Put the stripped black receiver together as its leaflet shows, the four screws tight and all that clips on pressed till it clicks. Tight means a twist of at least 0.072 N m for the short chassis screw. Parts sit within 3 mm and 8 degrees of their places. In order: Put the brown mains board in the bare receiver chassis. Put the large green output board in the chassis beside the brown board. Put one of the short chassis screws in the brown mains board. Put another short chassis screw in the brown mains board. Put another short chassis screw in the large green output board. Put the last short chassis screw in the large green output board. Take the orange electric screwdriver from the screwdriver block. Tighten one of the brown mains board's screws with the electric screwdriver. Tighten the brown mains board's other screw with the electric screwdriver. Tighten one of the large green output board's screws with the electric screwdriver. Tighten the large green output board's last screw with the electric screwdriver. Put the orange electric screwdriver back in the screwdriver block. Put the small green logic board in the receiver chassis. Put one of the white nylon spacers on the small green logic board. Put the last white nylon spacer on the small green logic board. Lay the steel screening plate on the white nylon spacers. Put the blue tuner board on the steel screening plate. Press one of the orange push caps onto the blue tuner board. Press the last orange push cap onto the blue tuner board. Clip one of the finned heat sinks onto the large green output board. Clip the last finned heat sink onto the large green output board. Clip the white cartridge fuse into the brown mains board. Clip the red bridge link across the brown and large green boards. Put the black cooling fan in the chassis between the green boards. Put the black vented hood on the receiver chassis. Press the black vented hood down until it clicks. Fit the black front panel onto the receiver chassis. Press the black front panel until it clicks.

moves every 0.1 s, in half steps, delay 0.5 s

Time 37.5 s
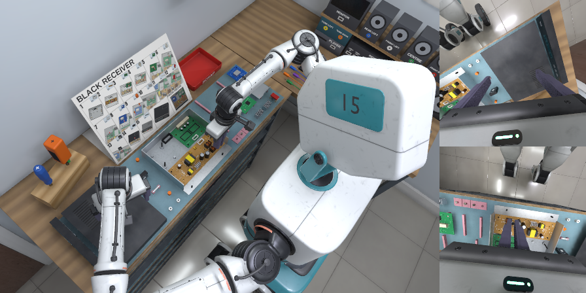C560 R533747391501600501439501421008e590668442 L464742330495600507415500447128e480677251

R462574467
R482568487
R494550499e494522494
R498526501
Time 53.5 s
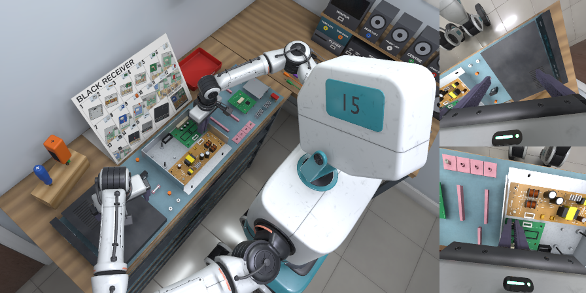C560 R521767420500600500439500421008e590681444 L464742330495600507415500447128e480677251

hold
hold
hold
hold
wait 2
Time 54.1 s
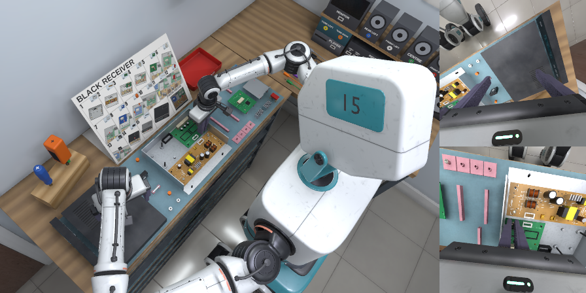C560 R521767420500600500439500421008e590681444 L464742329495600507415500447128e480677251

R500482500e499482498
R500458500
R508430502500496500500
R526418507500488500500
R558434517500474500500
R591462527500460500504
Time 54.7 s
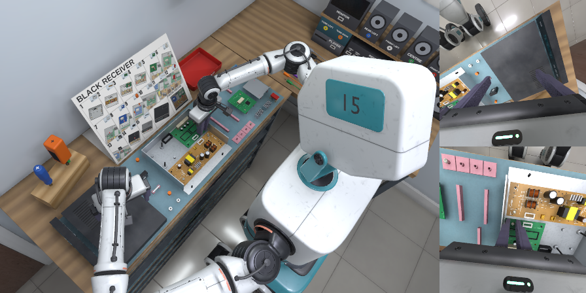C560 R521767420500600500439500421016e590681444 L464742329495600507415500447128e480677251

R608484531499454498500e607494534
R610496532499450498500e609500525
R610502532501450497500e613506518
R612506531501452497500e614510508
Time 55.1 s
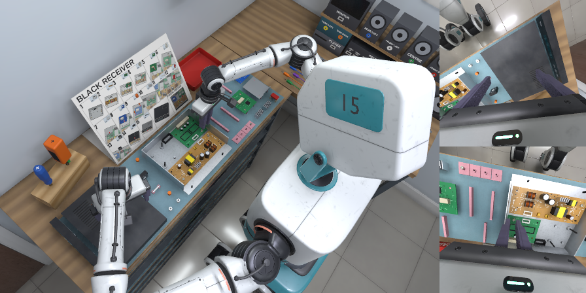C560 R524753420500600500442500419016e594674445 L464742329496600507415500447128e480677251

R604516529499454498500
R590526526499460498500
R560532516501474497500
R529532508501486497500
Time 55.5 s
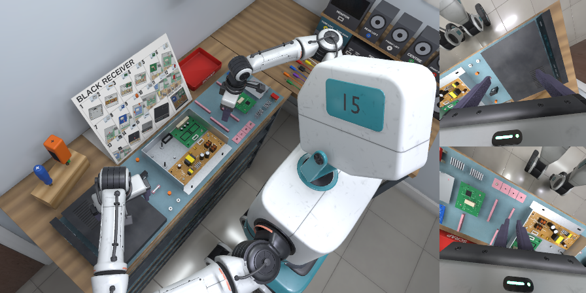C560 R545748427499600500472500404020e616672452 L464742330496600507415500447128e480676251

R509520504
hold
hold
hold
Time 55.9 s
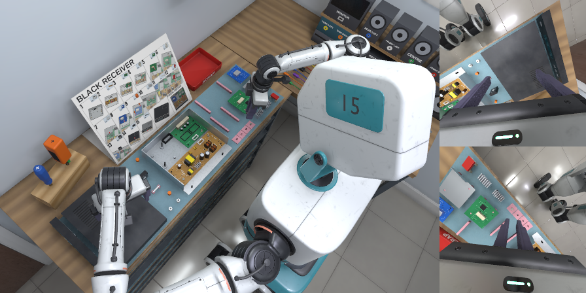C560 R568751433499600500506500400020e641676452 L464742330496600507415500447128e480677251

R500516500
R501534502
R501548502
R500554500
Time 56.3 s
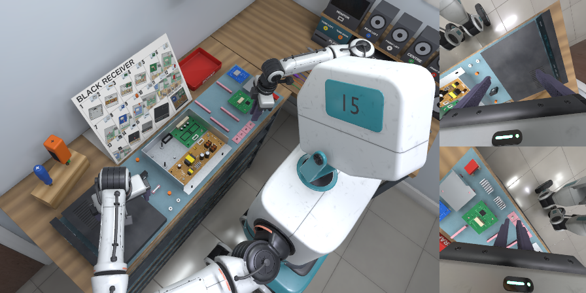C560 R572755434500600500512500401020e644678452 L464742330495600507415500447128e480677251

R499544498
R500526500
R502512499
R502504499
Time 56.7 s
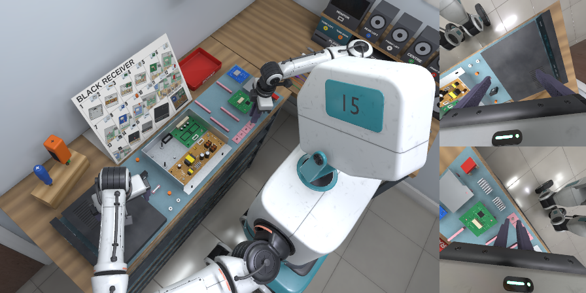C560 R572760434500600500512500401020e644679452 L464742330495600507415500447128e480677251

hold
hold
R500500500500500500480
hold
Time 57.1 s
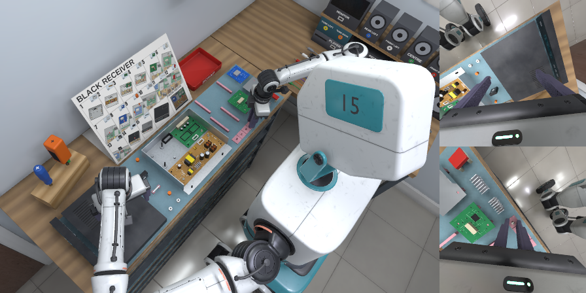C560 R572769434500600500512500401020e642683453 L464742330495600507415500447128e480677251

hold
hold
hold
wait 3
R500478500e502486499
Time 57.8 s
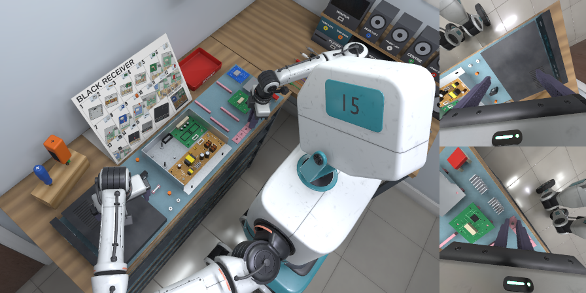C560 R572769434500600500512500401010e642683453 L464742330495600507415500447128e480677251

R500454500
R497426499
R489412498
R454424487
R418448476e410464508
R397474473
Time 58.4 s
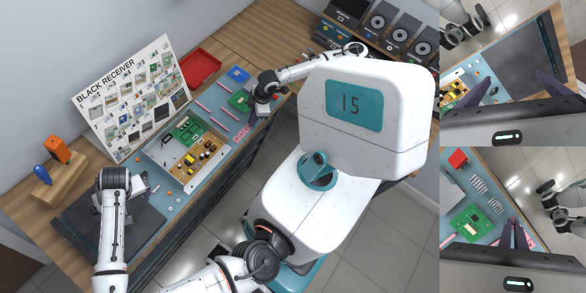C560 R572767434500600500512500401008e643682453 L464742330495600507415500447128e480677251

R389490471
R390498468
R391500470
R389502471e395496470
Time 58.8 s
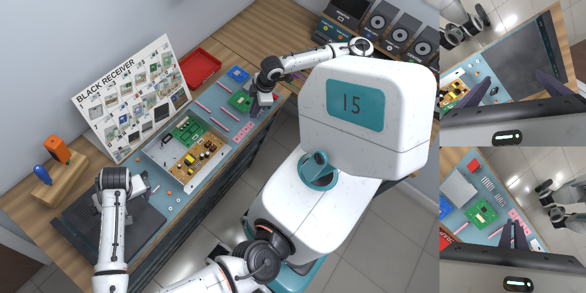C560 R567750433499600500512500401008e640676453 L464742329495600507415500447128e480676251

R388502469e397498461
R388502469e399504453
R389504471e403508445
R392514472
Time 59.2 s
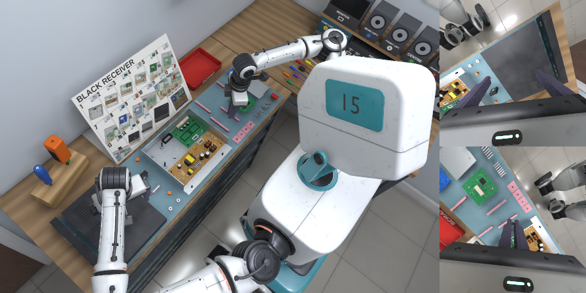C560 R544747426501600500512500401008e614672452 L464742330495600507415500447128e480677251

R397526473
R424552482
R457574492
R483568499
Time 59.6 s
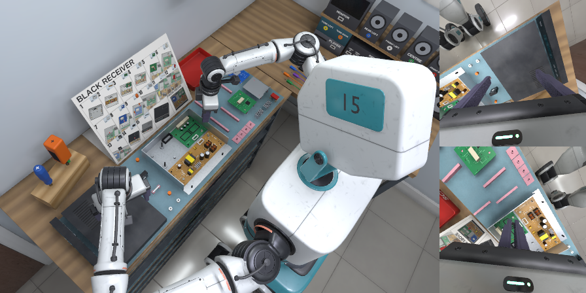C560 R520746419501600500512500401008e590672443 L464742330495600507415500447128e480676251

R495548503
R499524503
hold
hold
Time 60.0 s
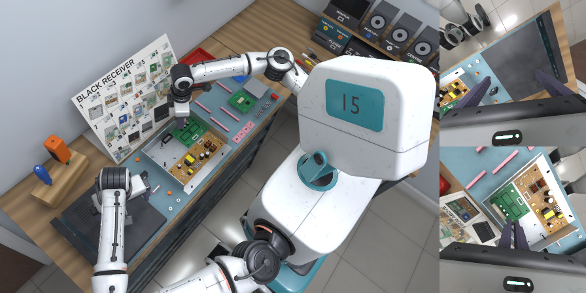C560 R499753413501600500512499401008e571678429 L464742329495600507415500447128e480676251

R501500502
hold
hold
R500506500
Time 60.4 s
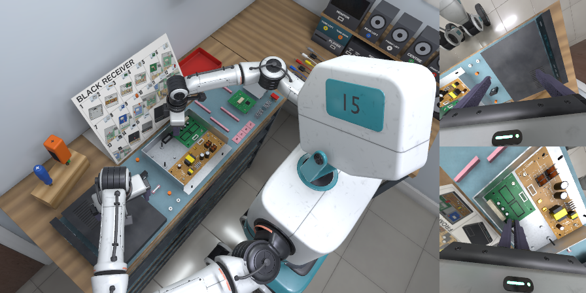C560 R496763413500600500512500401008e569684427 L464742330495600507415500447128e480676251

R500512500
R500514500e497500499
R500512500
R500510500
R500510500
hold
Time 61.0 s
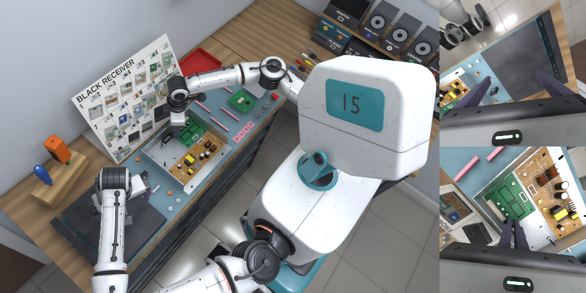C560 R497764413500600500512500401008e569684427 L464742329495600507415500447128e480676251

hold
R500506500500500500510
R500506500500500500508
hold
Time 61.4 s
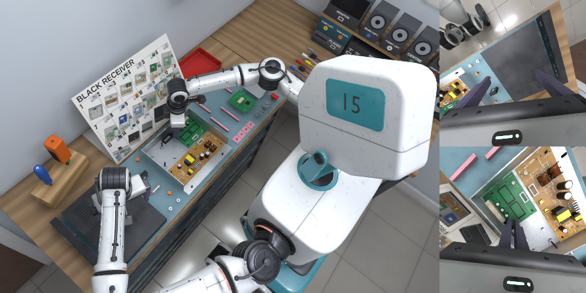C560 R497767413500600500512500401008e569685427 L464742329495600507415500447128e480676251

hold
hold
hold
hold
hold
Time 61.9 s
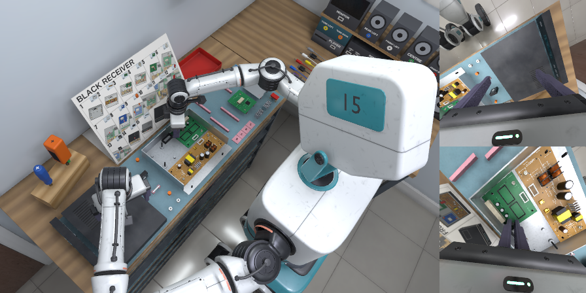C560 R497767413500600500512500401018e569685427 L464742329495600507415500447128e480676251

hold
R500480500 L484494515508494505460
R500452500 L463486531514486510460
R501418502 L441476549520478516460
R507398507499498503500e519444514 L425468565525474520500
R531410526497492514500e562444553 L416466570528470525460e492490521
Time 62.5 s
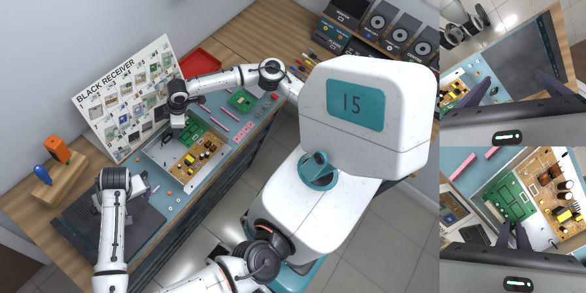C560 R497767413500600500512500401016e569685427 L464742329495600507415500447128e480676251

R557432542495484525540 L414464569529470527478e492488524
R577450553493480533540 L412460570527470530500
R585462559490478537540 L408458571525468532500
R591474561488476536540 L411462569523468533500
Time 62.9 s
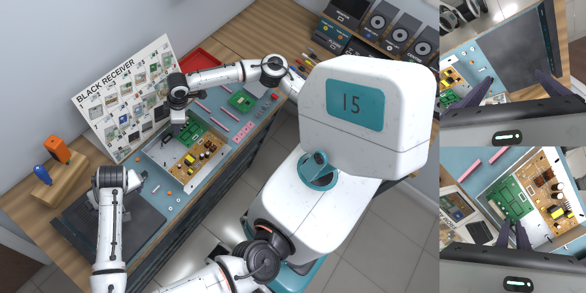C560 R497757413500600500512500401016e570680428 L456739336487598515421499439113e480676252

R594478561485474536540 L417462563520470532500e486494556
R594478561483474537540 L436470548514476526500e491492549
R594478561483476537540 L457480530509484518500e495492537
R594478558482476535540 L476488515505492511500e497498518
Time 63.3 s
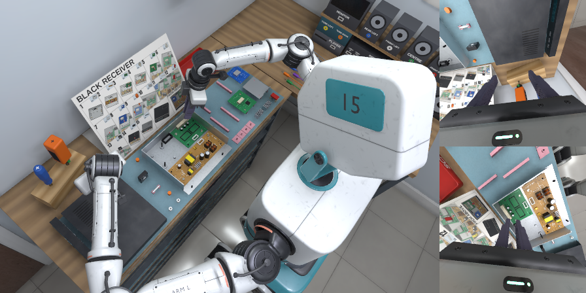C560 R508740421482598497522501403016e592671444 L437731351464589529437500422087e477674259

R594476558479476535540
R592476558478476533540
R589476554479476530532
R569480541483482522500
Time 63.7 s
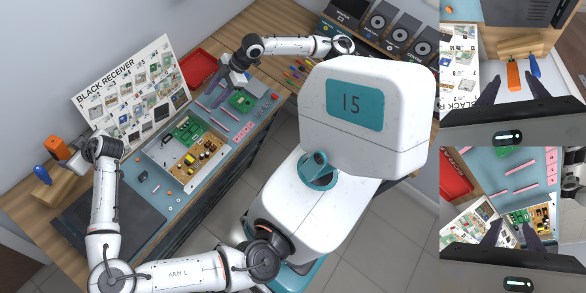C560 R528734435457588481540500409056e632679454 L419723364440574530456500410070e474673271

R545486526488488515500 L500502500
R522494512494492509500
R508498505
hold
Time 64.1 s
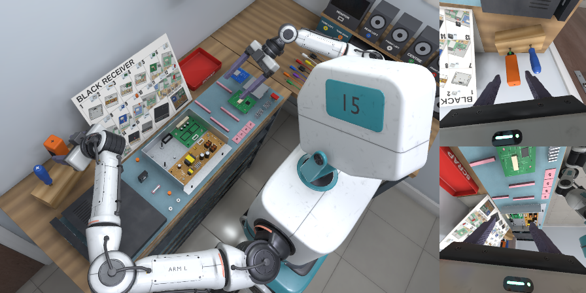C560 R549729448441570460556500417096e659686448 L416722366435571529459500409070e474672273

hold
hold
hold
L487512506
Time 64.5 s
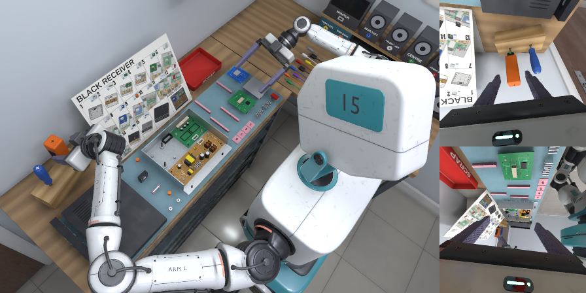C560 R560726455437557448564501423128e663687445 L416722366435571529459500409070e474672273

L474526512
L463542516
L456548521
L460544519
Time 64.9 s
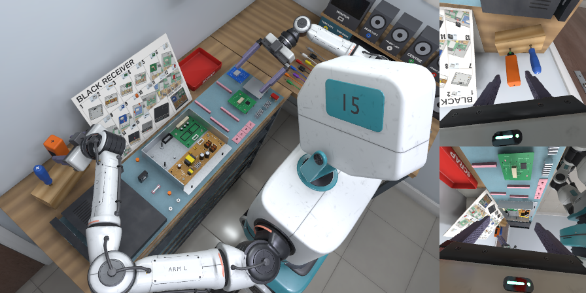C560 R560726455437557447564500423128e663687446 L416722366435571529459500409070e474672273

L466536514
L474526512
L482518509
L490510504
